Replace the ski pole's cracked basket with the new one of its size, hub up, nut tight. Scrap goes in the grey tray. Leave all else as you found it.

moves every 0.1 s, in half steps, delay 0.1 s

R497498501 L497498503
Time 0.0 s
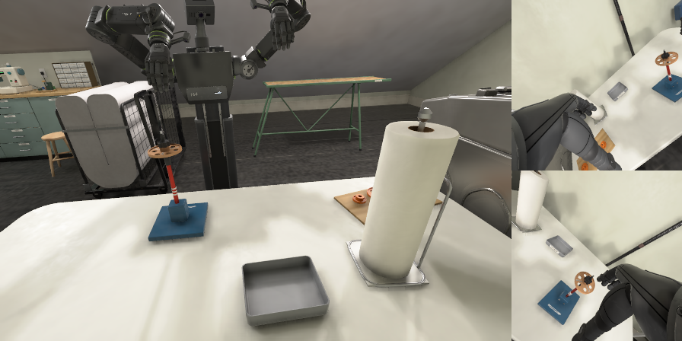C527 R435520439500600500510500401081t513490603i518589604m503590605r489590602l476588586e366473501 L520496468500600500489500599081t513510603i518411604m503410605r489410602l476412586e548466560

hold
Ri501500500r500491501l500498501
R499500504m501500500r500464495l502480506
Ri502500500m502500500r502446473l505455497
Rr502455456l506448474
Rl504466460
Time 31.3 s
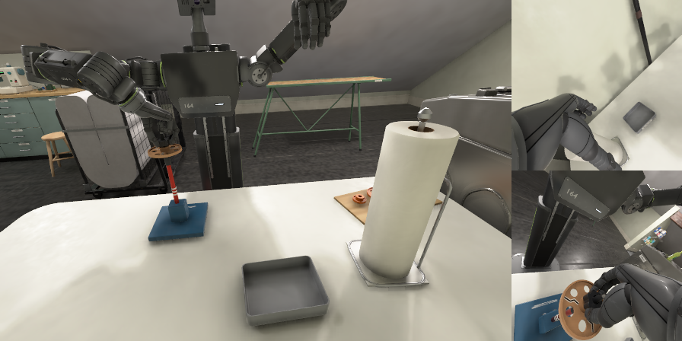C527 R436551404500600499568501573022t511523604i519558605m504558605r491535547l482535543e360502428 L526497392500600500496500600081t513510603i518411604m503410605r489410602l476412586e559465482

R495498505502472501500t504513497r500501500
hold
hold
hold
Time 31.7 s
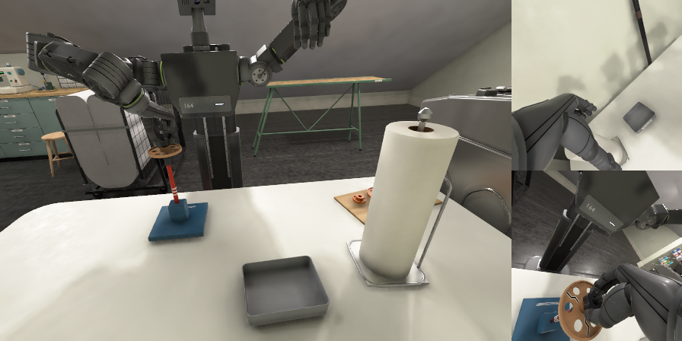C527 R436551404500600500554500584022t511523604i519557605m504557605r492536547l482535543e366496426 L526496392500600500496500600081t513510603i518411604m503410605r489410602l476412586e559465482

Rt505513496i500492498
R495498505502504501500t502506499i500496499m500496499
R495498505502506501500t500499500i499500500m500501500
R495498505502510501500i499501500
R495498503502514501500t500498500i500502500m500502500
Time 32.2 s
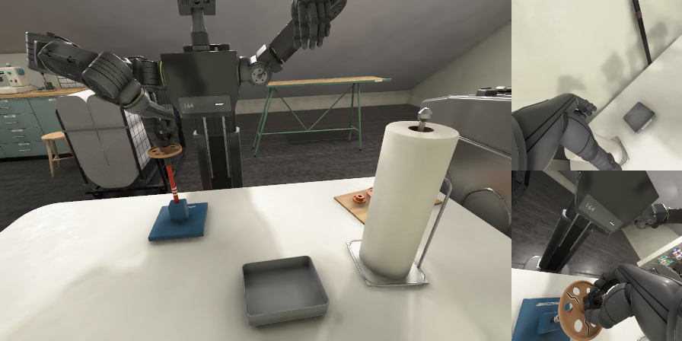C527 R436551404500600500556500583024t510521604i519558605m504559606r492536547l482535543e366496426 L526496392500600500496500600081t513510603i518411604m503410605r489410602l476412586e559465482

R495500503502532501500t501498500i500502500m500502500
R497500503502558501500t501497500i500503500m500503500e463490523
R497500503500594500500t502493500i500506500m500506499r500499503l500500502
R497498503500622500500t503493500i501504500m501505499l500498504e431464559
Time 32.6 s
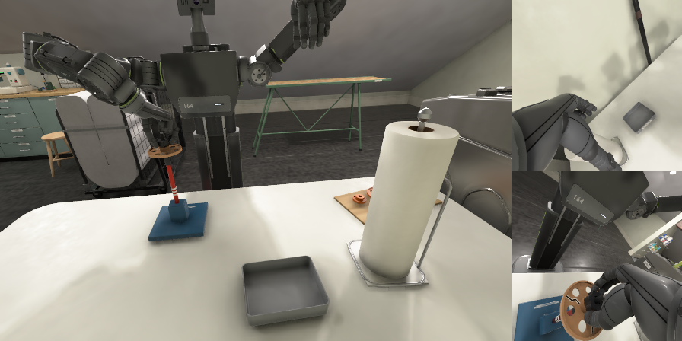C527 R436551404499600500572500570030t510519604i519561605m504562606r492536547l482535543e363496428 L525496392500600500496500600081t513510603i518411604m503410605r489410602l476412586e559465482

R497496503500642500500t502496500i501503500m501502500r500498504l500499503e427460568
R499496504501648498500r500499504l501498504
R501494504500632494500r500499504l501499503e480418561
R505494505500612494500r500500504
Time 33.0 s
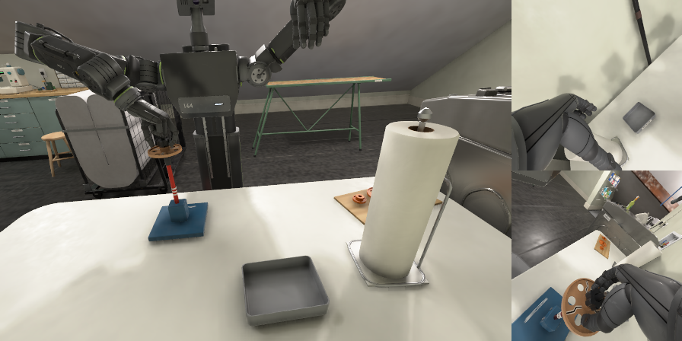C527 R435551404497600500600503501039t512513604i520565605m505565606r492534552l482533548e353489437 L525496392500600500496500600081t513510603i518411604m503410605r489410602l476412586e559466482

R503496503499596496500r500500502
R501498504501586498500l500500501e582374544
R497498505501580498500r500500501e570408535
R497498505501576498500e533462515
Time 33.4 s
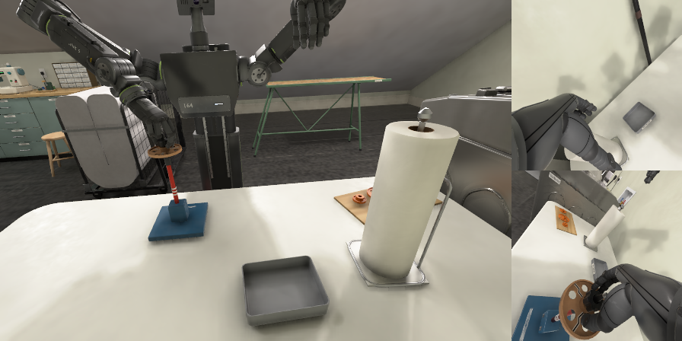C527 R436551404500600501586501449039t512514604i520565605m505565606r492534555l482533549e359470445 L525496392500600500496500600081t513510603i518411604m503410605r489410602l476412586e559465481

R499498504501574498500e500508492
R500496500498580499500e485540469
R499496498498604499500e500550452
R499496498496628499500
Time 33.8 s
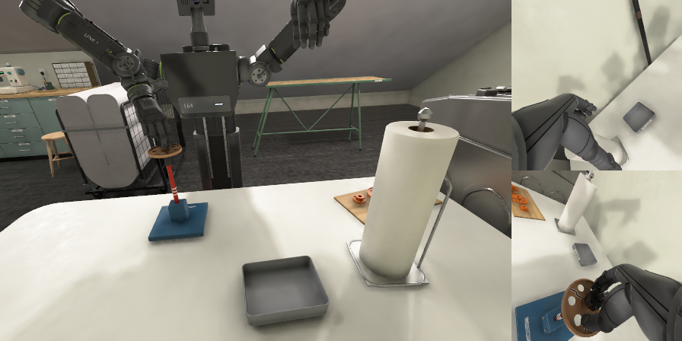C527 R436551405499600502557502418039t512514604i520565605m505565606r492534556l482533550e362467446 L525496392500600500496500600081t513510603i518411604m503410605r489410602l476412586e559466481

R501496498496644499500e597492451
R502496501496652501500e643458465
R503498503498654501500e673440487
R501498504497650503500e673444504
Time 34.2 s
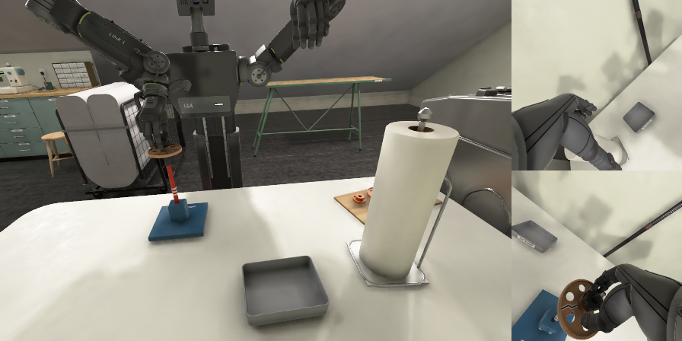C527 R436551404501600501482501402039t512514604i520565605m505565606r492534556l482533550e372468439 L525496392500600500496500600081t513510603i518411604m503410605r489410602l476412586e559466481

R499498504497624503500
R499498504498594501500
R499498504499556502500
hold
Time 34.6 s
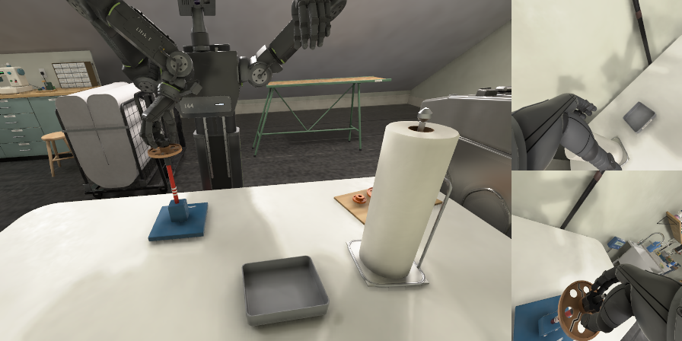C527 R436551404501600499425500434039t512514604i520565605m505565606r492534556l482533550e395462439 L526496392500600500496500600081t513510603i518411604m503410605r489410602l476412586e559466481

hold
hold
hold
R498498501501498498500t500503500i500496500m500496500
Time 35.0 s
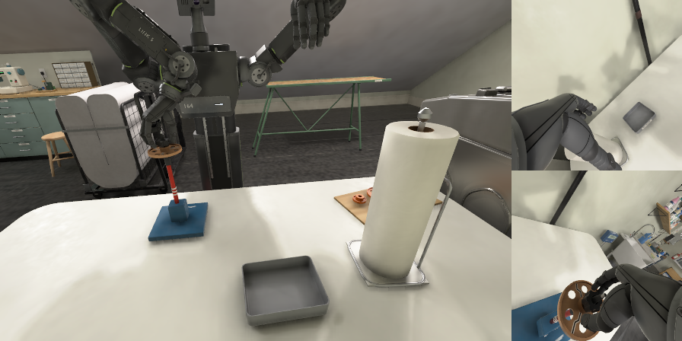C527 R436551405500600500420499440039t512514604i520565605m505565606r492534556l482533550e397462438 L526496392500600500496500600081t513510603i518411604m503410605r489410602l476412586e559466481

R496500501501494498500t500505500i500495500m500494500
R496500501500492500500t500505500i500495500e499496504
R498500501500490500500t500505500i500494500m500494500
R498498501500490500500t500499500i500495500m500494500
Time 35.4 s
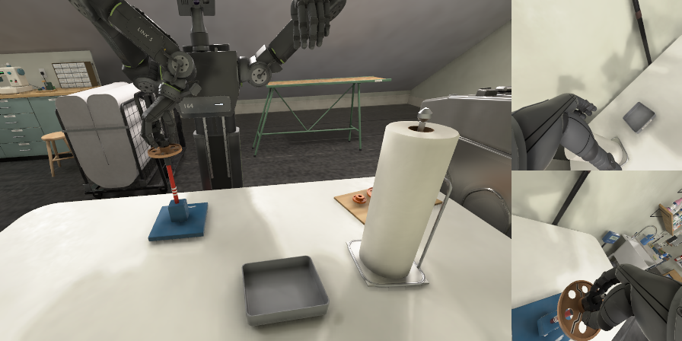C527 R436551404500600500422500437030t513517605i520560605m505559606r492534556l482533550e397462438 L525496392500600500496500600081t513510603i518411604m503410605r489410602l476412586e559466481

R498498501500490500500t500499500i500494500m500494500
R497500503500490500500i500499500
R497500503500488500500t500507499i499497499m500498498r500500499
R499500504500468500500t501512498i499496499m500496498r500500498l500500498
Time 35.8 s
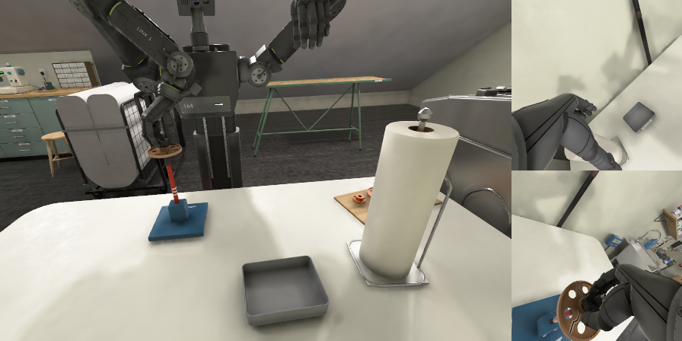C527 R436551404500600500426500433027t513516605i520556606m505555606r492534556l482533550e396461439 L525496392500600500496500600081t513510603i518411604m503410605r489410602l476412586e559466481

R499498502500440500500t501515497i499493498m500494497r500500497l501500498
R498498501501402498500e424496515
R498498501501372498500t500510498r500500498l501501498e374522508
R499498504501352498500t501512498i499493498m500493498r500500498e329564499
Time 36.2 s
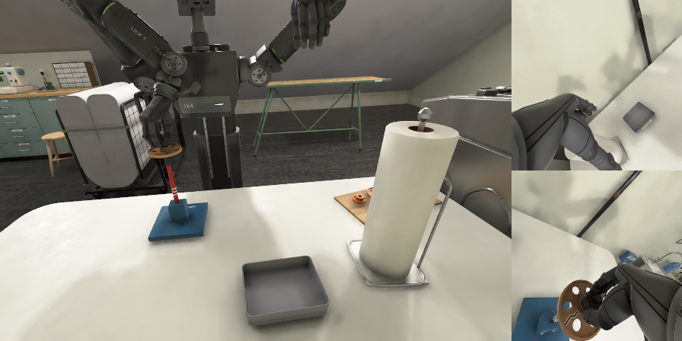C527 R436551404500600500454500411022t513520604i520555605m505554605r492534553l483533548e390461440 L526496392500600500496500600081t513510603i518411604m503410605r489410602l476412586e559466481

R501498504499344498500t501513497i499492498r500500498l500500498e308600500
R499498504499344498500m500492497r500500498l500500498e320618509
R498498506499346498500i499491498r500500498
R498498506497354497500i499490497r500500498l500500498e396592518
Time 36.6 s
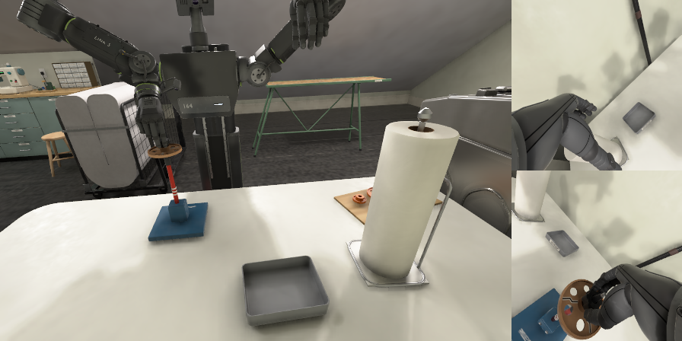C527 R436551404499600502538502407020t512522604i520556606m505554605r492534551l482533545e363473440 L525496392500600500496500600081t513510603i518411604m503410605r489410602l476412586e559466481

R501498504497362495500t502511497i498488496m500490496r500500498e423602503
R501498504497366495500e447622482
R498498506499362496500
R498498508501354496500
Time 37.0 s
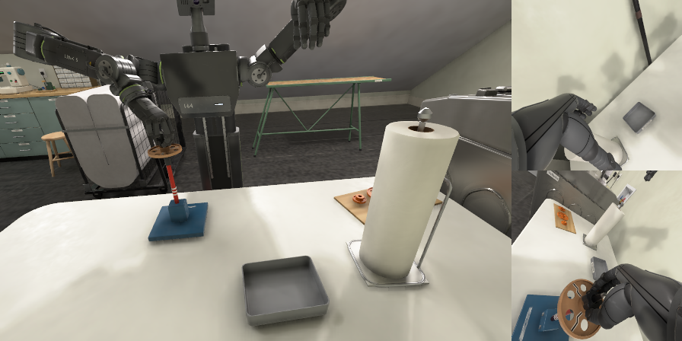C527 R436551404498600500592502460019t511523604i520556605m505553605r492534549l482533544e348488441 L526496392500600500496500600081t513510603i518411604m503410605r489410602l476412586e560466482

R498498508503346497500t503511497i499489497m500492497r500501499l500501499
R497498510505346495500e567552433
R497498510505360495500i498487497e578526438
R496496509505388495500e575502449
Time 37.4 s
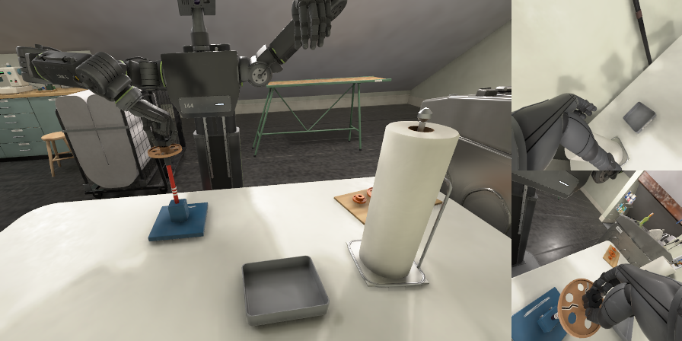C527 R436551404498600499591502541018t511524604i521557605m505553605r492534548l482534543e352502433 L526497392500600500496500600081t513510603i518411604m503410605r489410602l476412586e560466482

R496496509505430497500t505510497r499501499l500501500e554492469
hold
hold
Rt505512497m501494498r500501500
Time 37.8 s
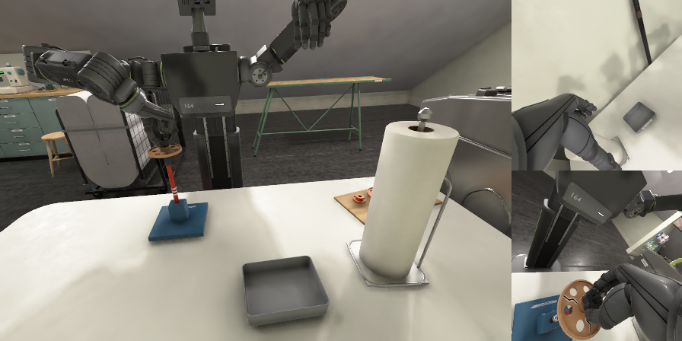C527 R437551404501600500569500572018t511523604i520555606m504552605r491535547l482535543e361502427 L526497392500600500496500600081t513510603i518411604m503410605r489410602l476412586e559465482

hold
Rt505510498i499490497m500496499
R492498506501502502500t502504499i500496499m500498499
R492498506501504502500t500499500i500501500m500500499r500499500
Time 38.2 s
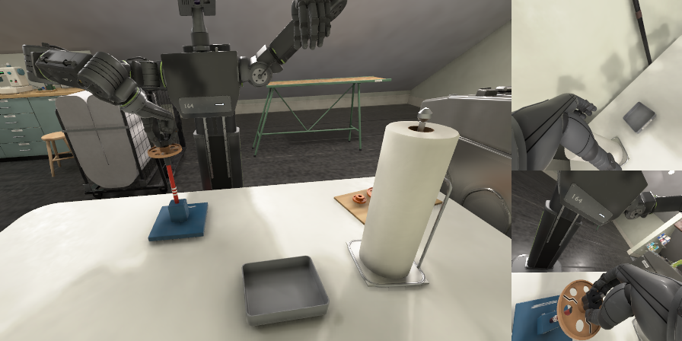C527 R437551404501600500568500573019t511523604i520555606m504552605r492536547l482535543e361502427 L526497392500600500496500600081t513510603i518411604m503410605r489410602l476412586e559465482

R492498506501508502500t500499500m500501500
R492498506502510501500t501498500i499501500m500501500
R494498507502528501500t502498500i499502500m500501500
R497498505502550501500t502495500i499505499m501504499
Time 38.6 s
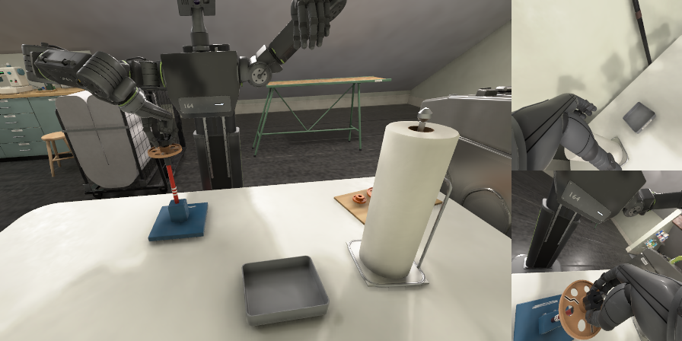C527 R436551404500600500571500570024t509521604i520558606m504556606r492535547l482535543e361502427 L525496392500600500496500600081t513510603i518411604m503410605r489410602l476412586e559466482

R497498505502588501500t503491500i500509499m501510499r500500503l500500502e446482540
R497498505500620500500i500508499m502511499r500499503l500499503
R498498506501640498500t501497501r500499506e440444565
R501496504501648496500i501500500m501502500l501497503
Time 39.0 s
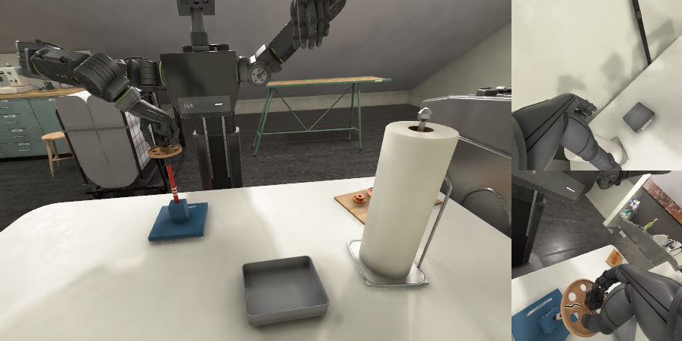C527 R435551404498600499596502528041t512513604i520566605m505566605r492534550l482534545e353499433 L525496392500600500496500600081t513510603i518411604m503410605r489410602l476412586e559465482

R503496505502642494500m500498501l501498503
R502494507502630494500i500498500r500500502
R504496509502622494500r500500502e516442519
R502496507501628496500l500500501e521486489
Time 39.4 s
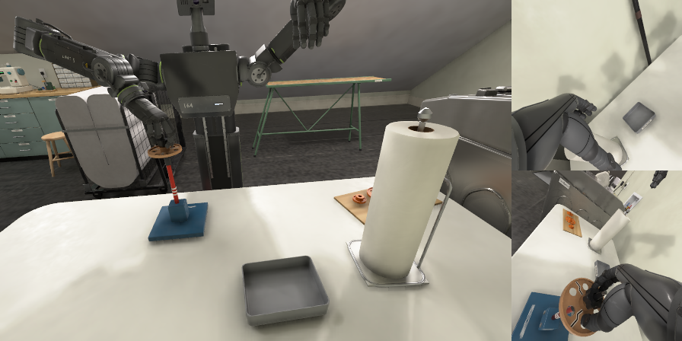C527 R435551404498600500588502453039t512513605i520565605m505565605r492534554l482532548e349486442 L525496392500600500496500600081t513510603i518411604m503410605r489410602l476412586e559465482

R501496502499642498500
R502494499496654499500l500500501e585472452
R502494499494660498500e631432456
R504496501494662500500l500501501e679390478
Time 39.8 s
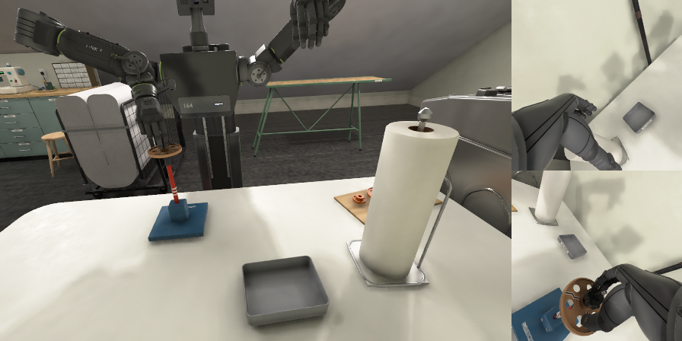C527 R435551405500600503531503405039t512513605i520565605m505565606r492534555l482532549e355482439 L525496392500600500496500600081t513510603i518411604m503410605r489410602l476412586e559465481

R502496501495662503500e712368510
R498496499495656503500e702396519
R496494501495644505500e676432523
R498494501495606503500e624466518
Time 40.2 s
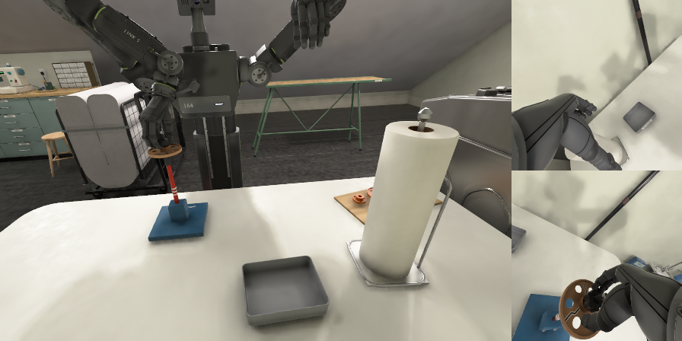C527 R436551405501600501447502415039t512513605i520565605m505565606r492534556l482533550e384465437 L526496392500600500496500600081t513510603i518411604m503410605r489410602l476412586e559465481

R497496503497562503500
R497498503
hold
R498498501500504500500
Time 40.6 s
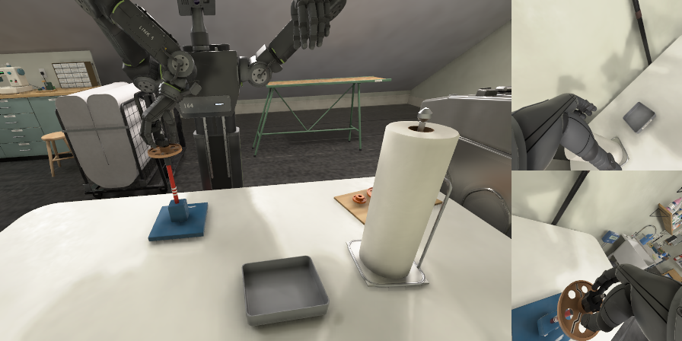C527 R436551405500600500421500439039t512513605i520565605m505565606r492534556l482533550e399460440 L525496392500600500496500600081t513510603i518411604m503410605r489410602l476412586e559465481

hold
hold
R498500501500498500500t501505500i500496501m500495500
R497500503500494500500
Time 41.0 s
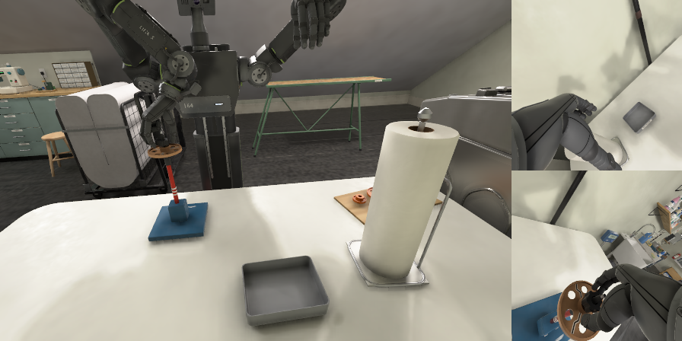C527 R436551404500600500420500440039t512514605i520565605m505565606r492534556l482533550e399460440 L526496392500600500496500600081t513510603i518411604m503410605r489410602l476412586e559465482

R497500503500492500500t500505500i500495500m500494500
R497498503498490499500t500505500i500494500m500494500
R498498501498490499500t500500499i500494500m500494500
R498500501500490500500t500499500i500494500m500494500
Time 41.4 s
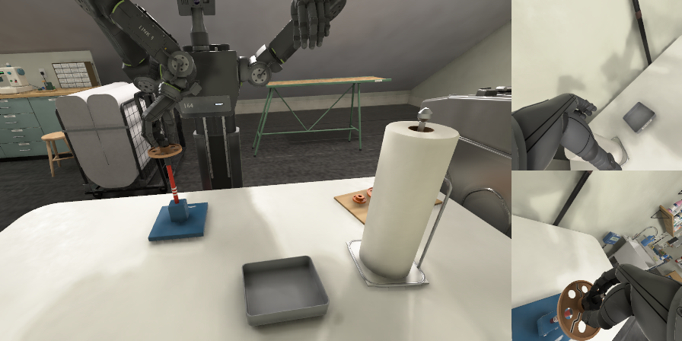C527 R436551405500600500423500436028t513518605i520559606m505557606r492534556l482533550e398460440 L526496392500600500496500600081t513510603i518411604m503410605r489410602l476412586e559465482

R498500501500492500500i500500499m500494500
R499500502500488500500t500508499i500497499m500498499
R499498502500466500500t501514497i499494498m500496497r500500498l500500498
R499498502500438500500l501500498
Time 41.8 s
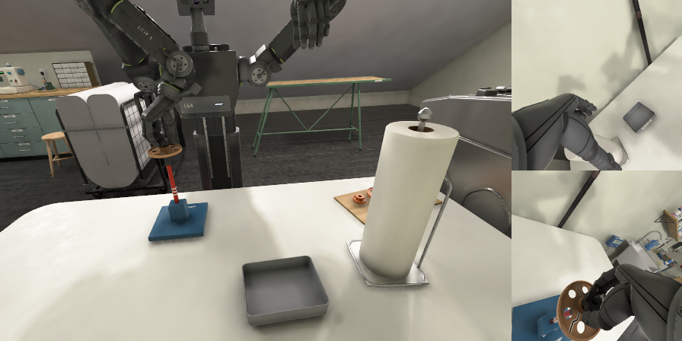C527 R436551404500600500427500432025t513518605i520557605m505554606r492534556l482533550e398460440 L525496392500600500496500600081t513510603i518411604m503410605r489410602l476412586e559465481

R498498501501402498500t501511498m500495498r500500497e404512502
R498498501501372498500t501511498i499493499m500494498l501500498e360536497
R499498504501354498500t501513497i499492498r500500498e320572492
R499498504499346498500t501514497m500493498r500500498l500500498e310600500
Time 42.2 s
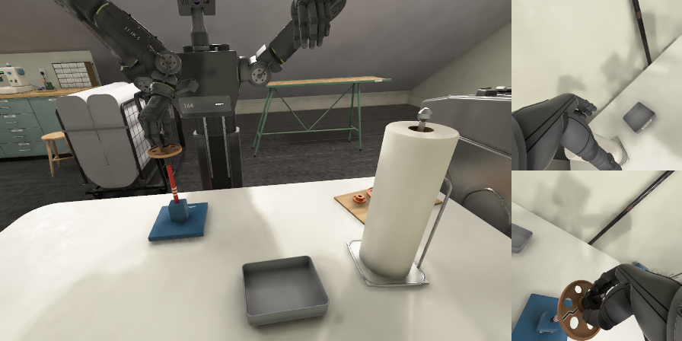C527 R436551404500600501474501404023t513519604i520556605m505554605r492534553l483533547e385461440 L526496392500600500496500600081t513510603i518411604m503410605r489410602l476412586e559465481

R499498504499342498500t501515496i499491497m500493497r500500498l500500498e322616509
R498498506498342499500i499490498m500492497r500500498e354608520
R499498504497350497500r500500498l500500498e392598517
R499498504497360497500m500491497r500500498e425602503
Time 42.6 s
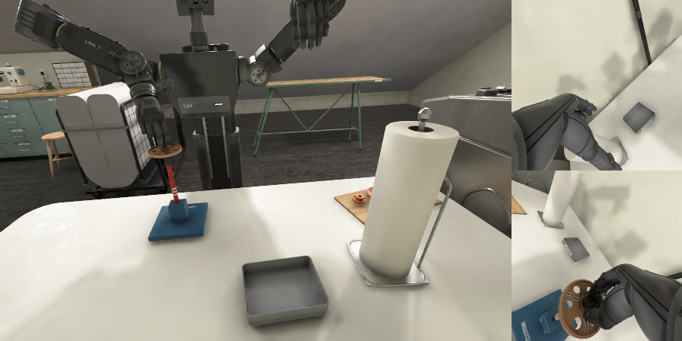C527 R436551404499600502557502418022t513521604i521557606m505555605r492533550l482533545e357477441 L525496392500600500496500600081t513510603i518411604m503410605r489410602l476412586e559466482

R499498504499366496500
R499498504499364496500
R499498504501356496500t501513497i498490497m500490496r500501499l500501499
R499498504503348497500
